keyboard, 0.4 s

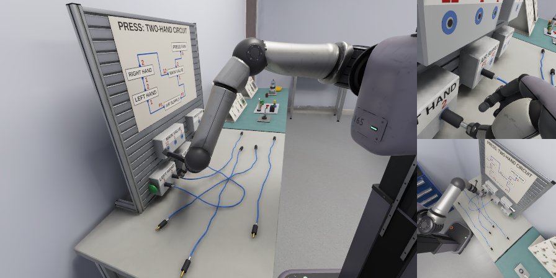R -122 408 569, -54 82 19, 33 0 94, 10, tips 12 23 104, 13 55 105, 5 37 61, -8 35 53. Base. Camera 479, -4 44 90, 100 8 0

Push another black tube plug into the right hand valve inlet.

> d55 r19 w74 k2 q16 l12 z3 thumb 0 2 0 index 0 -2 0
